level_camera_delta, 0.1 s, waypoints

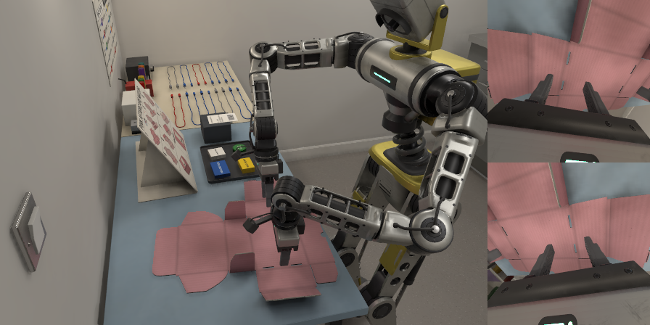R 48 722 970, 2 97 -22, -13 23 97, 59. L 72 722 756, -3 98 22, -9 -22 97, 59. Base. Camera 789, -2 52 85, 100 3 0

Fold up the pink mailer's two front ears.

R570509531514495502501 L576509485487506498500 B500500500
